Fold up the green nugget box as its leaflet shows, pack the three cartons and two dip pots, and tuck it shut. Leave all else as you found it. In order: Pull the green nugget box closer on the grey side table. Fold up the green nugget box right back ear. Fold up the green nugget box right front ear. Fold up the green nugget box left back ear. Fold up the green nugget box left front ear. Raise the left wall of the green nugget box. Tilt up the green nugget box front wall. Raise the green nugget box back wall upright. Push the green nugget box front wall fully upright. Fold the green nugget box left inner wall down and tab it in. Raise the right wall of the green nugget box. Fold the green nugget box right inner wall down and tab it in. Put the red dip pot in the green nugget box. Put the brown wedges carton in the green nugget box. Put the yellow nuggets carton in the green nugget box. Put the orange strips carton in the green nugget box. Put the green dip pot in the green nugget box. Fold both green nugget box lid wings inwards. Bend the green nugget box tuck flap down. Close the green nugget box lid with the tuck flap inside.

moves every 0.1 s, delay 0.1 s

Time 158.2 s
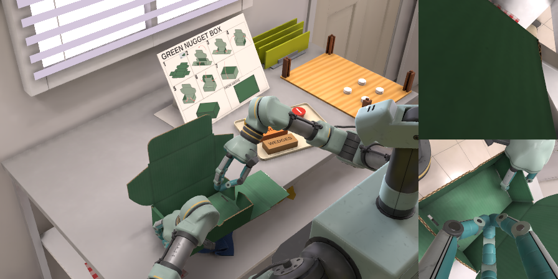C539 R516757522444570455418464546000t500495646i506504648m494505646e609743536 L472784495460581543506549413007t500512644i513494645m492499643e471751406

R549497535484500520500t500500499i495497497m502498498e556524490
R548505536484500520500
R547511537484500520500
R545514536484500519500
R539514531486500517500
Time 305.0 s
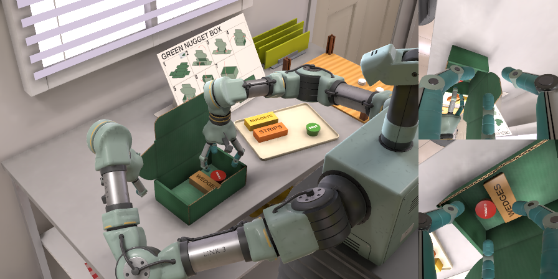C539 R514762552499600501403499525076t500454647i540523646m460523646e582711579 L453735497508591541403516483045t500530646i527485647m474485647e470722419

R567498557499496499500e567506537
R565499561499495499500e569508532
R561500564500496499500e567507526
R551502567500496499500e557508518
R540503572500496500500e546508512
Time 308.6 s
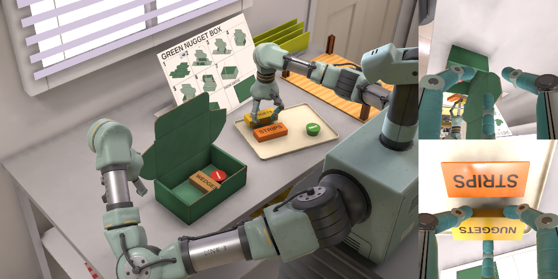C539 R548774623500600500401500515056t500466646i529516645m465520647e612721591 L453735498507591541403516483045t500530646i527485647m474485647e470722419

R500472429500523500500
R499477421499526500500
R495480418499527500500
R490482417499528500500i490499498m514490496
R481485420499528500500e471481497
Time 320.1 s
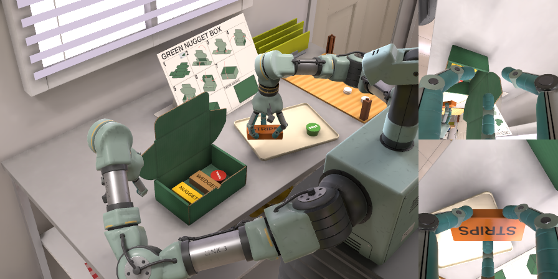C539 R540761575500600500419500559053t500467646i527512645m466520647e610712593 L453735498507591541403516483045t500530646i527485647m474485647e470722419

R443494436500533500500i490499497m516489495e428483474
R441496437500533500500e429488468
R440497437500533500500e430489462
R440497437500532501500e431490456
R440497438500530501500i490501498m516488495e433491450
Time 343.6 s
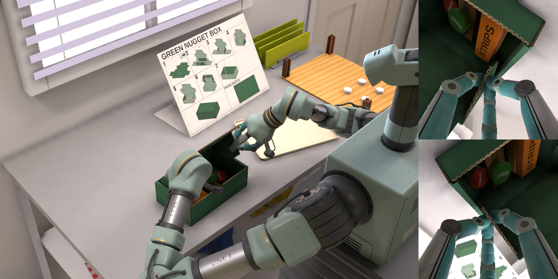C539 R521757559437576517425435513000t500495644i512502647m495502645e611749576 L482757520484576563513565425000t500504644i509494647m493499645e478742421

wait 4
Rt500519487i468485474m527485476
Rt500504497i485495491m510495493
Rt500493502i498503499m496503500
Rt500492502i500504499m494504501
Rt500494502i500504499
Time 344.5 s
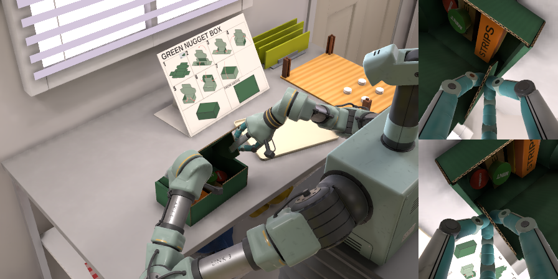C539 R521757558437576516425435513006t500490645i512505647m491503645e611750576 L482757520484576563513565425000t500504644i509494647m493499645e478742421

Rt500493502i502505500m494505502
Rt500493501i503503501m496504501
R503499499499499500500t500493500i504502500m496503500
R507499496495497500500t500494500
R513498492491494500500i502500500
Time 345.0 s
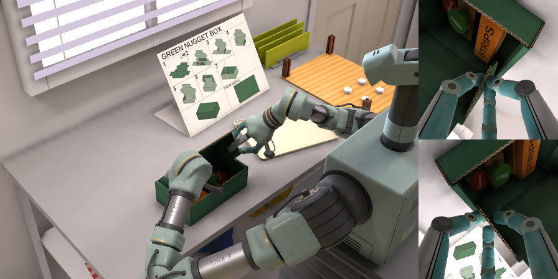C539 R521757558437576515425435513019t500481646i514509646m485508647e611750576 L482757520485576563513565425000t500504644i509494647m493499645e478742421

R520496491488491501500
R526492493486490501500i499499500m501499500 L502501500
R534482504489492501500t500506498i494497497m507496497
R537472516493494500500t500507497i492496496m509495496
R532460526498494498500t500497500i503502500m497502500e527462527
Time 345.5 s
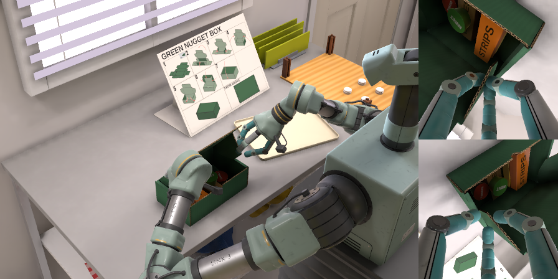C539 R529755556436577497424437515016t500482646i513507645m488507645e623746581 L482757520485576563512565425000t500504644i509494647m493498645e478742421

R521452530502492495500t500475503i524514504m476514504e510452528
R505444532505489492500t500463502i537521503m463522503
R491440532508487489500t500468500i532518501m468519501
R482438530510485488500
R478439526510484487500e456430512
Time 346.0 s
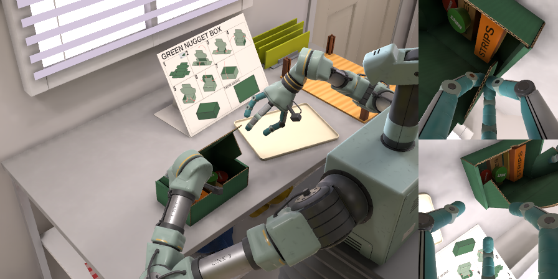C539 R533734569445583492417445500091t500445647i546526647m454526647e621724592 L482757520484576563512565425000t500504644i509494647m493498645e478742421

R473446512511483487500
R468456496510483487500
R460470474511483487500
R455480457511483487500e428457474
R451488446511484488500
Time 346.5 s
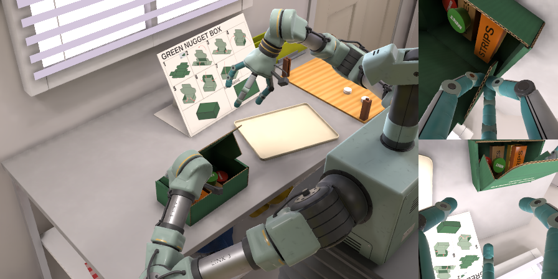C539 R522719569461592493411460476097t500443647i549528647m452528647e599700590 L482757520484576563512565425000t500504644i509494647m493498645e478742421

R450492441511484488500
R451498441509487490500
R453503443508489492500e436485450
R459509447505492495500e446497453
R468513452504494496500e455504457 Lt500479486i469519474m529515476
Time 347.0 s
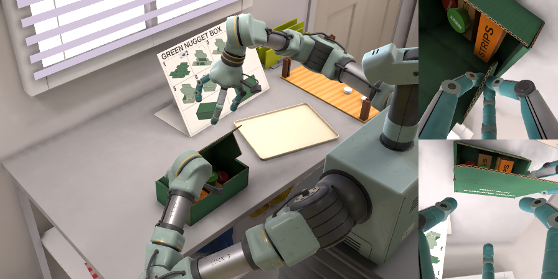C539 R503717547476597499413478455097t500443647i549528647m452528647e572690573 L482757520485576563512565425000t500504644i509494647m493498645e478742421

R483515461 Lt500493496i488507493m511506493
R498516470 Lt500501500i501500500m499500500
R507514480 Lt500502500i502499500m498499500
R511512487 Lt500499500i500501500m501500500
R509507493 L502500500500501499500t500500499i500500499m500500499
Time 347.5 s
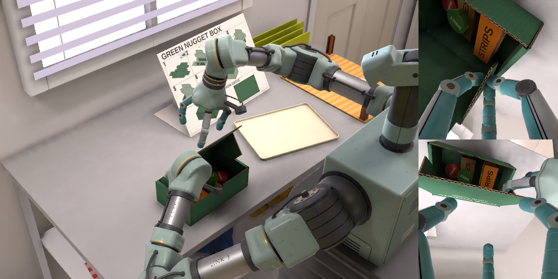C539 R498724533479598501415482451097t500443647i549528647m452528647e566693567 L482758520485576563512565425004t500507645i511493648m491497646e478742421

L504499498500502498500t500506500i505498500m496497500
L507499492500504494500t500511501i506497499m495496500
L511499485500507489500t500513502m495496501e502497481
R502499499 L508499476500508487500t500511502i502499500m497496501
L503499470501509487500t500509501i503499500m495495500
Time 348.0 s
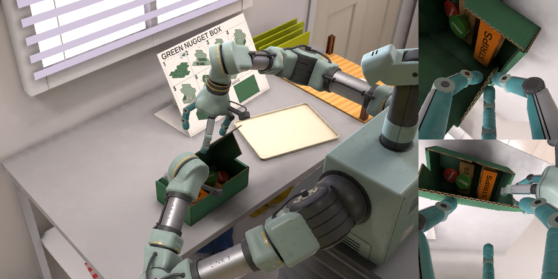C539 R499725532479598501415482451097t500443647i549528647m452528647e566693567 L484758518494577564514564424020t500518646i516490647m484493647e478741416

Rt500501500 L493500469500512492500t500511500i509495500m488490499
L484502473500516497500t500516500i516491500m483489499
L481505485500523502500t500521500i522488500m479488500
L482508496499529505500m485492500e498501507
L484510504499534506500
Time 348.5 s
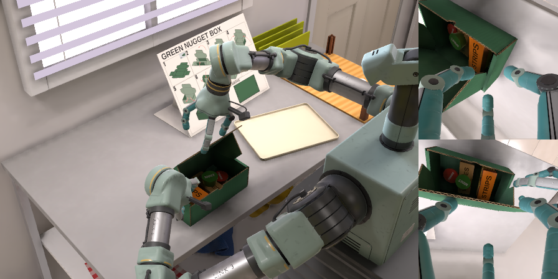C539 R499725532479598501415482451096t500444647i549528647m452528647e566693567 L481759508513577562503563422064t500541647i533481647m466480647e479737405

L486510508499536507500
L487511510499537508500i501499500
L488510510499536508500
Rt500499500 L489509510499533507500
L492507508499527506500
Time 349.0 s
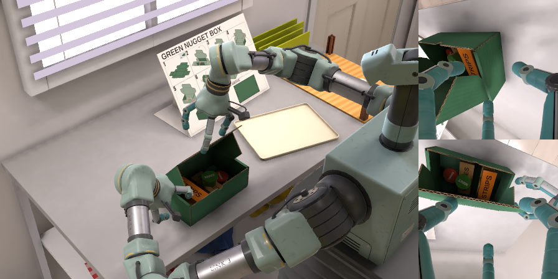C539 R499725532479598501415482451096t500444647i549528647m452528647e566693567 L475764511533580550461560430076t500546646i540477647m460477646e476737418

L495504506500518504500
L498501503500510503500
hold
hold
hold
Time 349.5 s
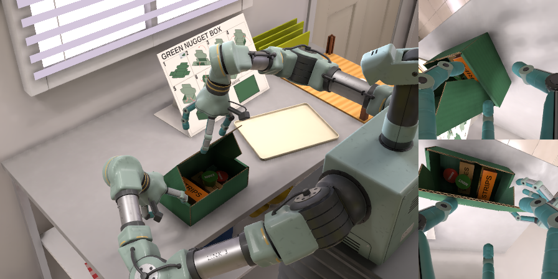C539 R499725532479598501415482451096t500444647i549528647m452528647e566693567 L473766512539582542444558440076t500546646i540477647m460477646e475737424

hold
Rt500499500 L504501503
L506503506500501500500
R503499499501501500500 L508507508
R503500499501501499500 L509510509500502500500
R505502498502501499500 L507512507
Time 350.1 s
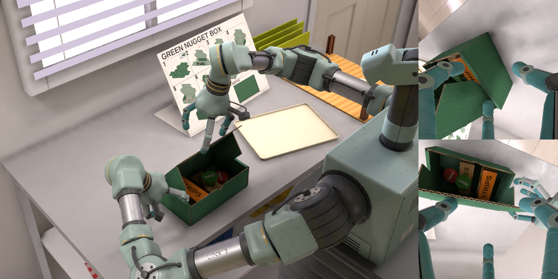C539 R499725532479598502415483451096t500444647i549528647m452528647e566693567 L475769515540582542444558441076t500546646i540477647m460477646e475738426

R506504496503501498500t500498500 L505512504
R507506494503501498500 L503509501
R508508492504501497500 L502507500
R508510492504501497500
R508511493504501497500 Li500504500m500502501
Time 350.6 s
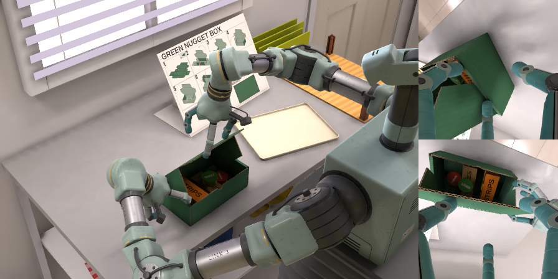C539 R501728530482598506414487451097t500443647i549528647m452528647e565692566 L475770515540581542444558442078t500546646i540474646m460475646e476740426

R508512494505502497500 Lm500503501
R507513494505502497500 Li500505500m500504501
R506513494506503497500 Li500506501
R506514494506503497500 Li499506501m499504501
R506514495505503497500e493505492 Li499507501m499505501
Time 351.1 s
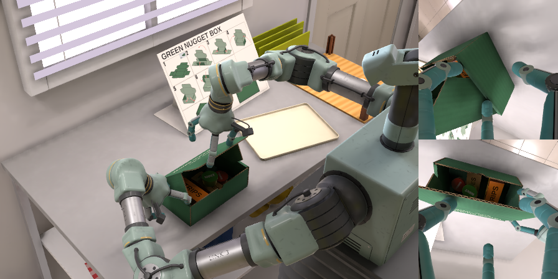C539 R503733527487598514412495453097t500443647i549528647m452528647e563691564 L475770515540581543444559442078t500546646i540474646m461475646e476740426

R506515496504503498500 Le502505505
R505515497504503499500i499500500
R504515498504503500500 L503506501i499507500
R504515498505503502500 Li499507500
R503514499506502504500t500500501i497501500 Li499508500m499505500
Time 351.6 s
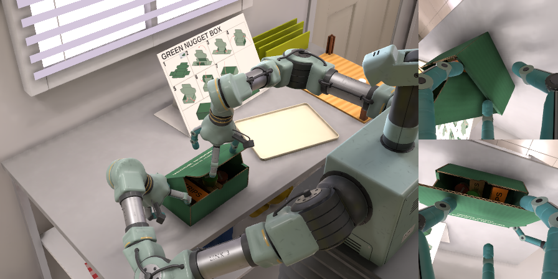C539 R505739526489597521410500456099t500443646i552527647m452528647e562692562 L475770515540581543444559442077t500546646i540476646m460476647e477740427

R502515500507502505500t500501500i495501500
R501515501508502507500i496502500m501499500
R500516502509503508500t500506500i491498501m506496500 Lm499504501
R500516502510503509500t500510500i485495500m511493499 Li499508501
R499515502510502509500t500512500i482494500m513492499
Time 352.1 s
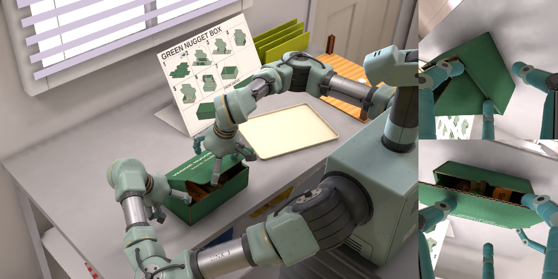C539 R506745525483593533409498458090t500447646i553525646m459523647e561694560 L476770515540581543444559442076t500546646i540477647m460477647e477740427

R499515503510502508500t500507500i484497500m506497499
R497515505509503507500t500502500i489500501m499501500
R496514507508504507500t500498500i493502501m494504500
R495514508507504506500t500496500i495503501m493504500e496513494
R495514507506503505500i496504501m494503501 Lm501502500
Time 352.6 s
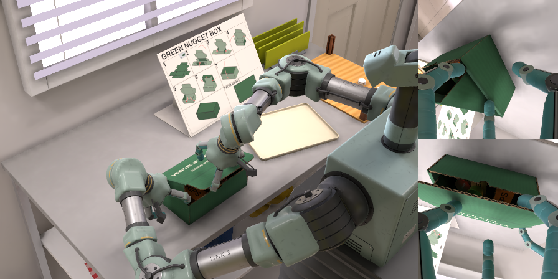C539 R505750526477587543409496459089t500450646i554523646m458524646e559696558 L476770516540581543444559442076t500546646i537476647m458478647e477740428

R494514508503501503500t500496501i495504501m495503501 Li502509500m502502500
R493514510500500501500t500496501 Li503509499m503501499
R492511513493501499500i492504501 Li504509500m504501499
R492508515487504498500t500497500i492504501m498501499 Li506509500m505501499
R493505515482508497500 Li505505500m502499500
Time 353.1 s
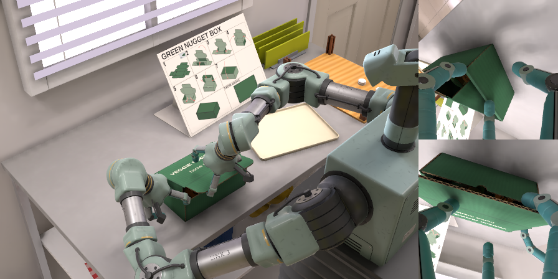C539 R502754529478589541409497459096t500446647i553528646m454527647e560702559 L475772515540581542444558441074t500546646i540484646m460479646e477741428

R495502513480511496500m499501500 Li500495500
R496500512479511495500i497500500 Li499493500m499498500
R496500511478510494500 Li499494500
R496500510479508494500e507516506 Lm499499500
R496500509481506495500t500500501i494499501m501499500e506517504
